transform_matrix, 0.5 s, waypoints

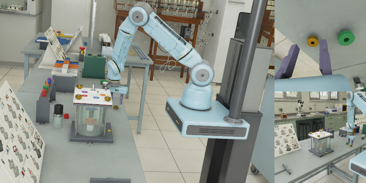R 456 -211 830, 0 0 -100, 94 -33 0, 43. Base. Camera 664 1474 1421, -19 -94 -29, -98 16 12
matrix: 0.332 0.943 0.000 0.456 0.943 -0.332 0.002 -0.211 0.002 0.000 -1.000 0.830; gripper: 0.043
base: 0.000 0.000 0.000

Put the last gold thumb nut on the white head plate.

matrix: 0.215 0.977 0.000 0.446 0.977 -0.215 0.002 -0.221 0.002 0.000 -1.000 0.803
base: 0.000 0.001 0.000
